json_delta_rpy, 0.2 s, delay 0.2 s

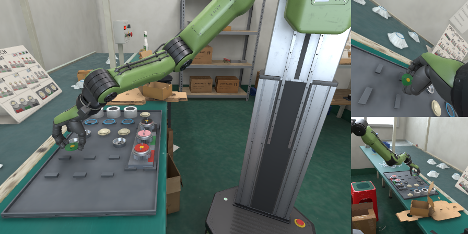R 459 -602 812, 0 -8 -100, 20 -98 8, 37, tips 15 20 124, 24 73 126, 6 73 125, -10 41 62. Base. Camera 812 -117 1150, -83 -36 -43, -40 92 1

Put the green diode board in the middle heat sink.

{"arm": {"position": {"x": -29.7, "y": 31.3, "z": 11.7}, "rotation": {"roll": -1.1, "pitch": -0.2, "yaw": 0.3}, "grip": 0.24}}
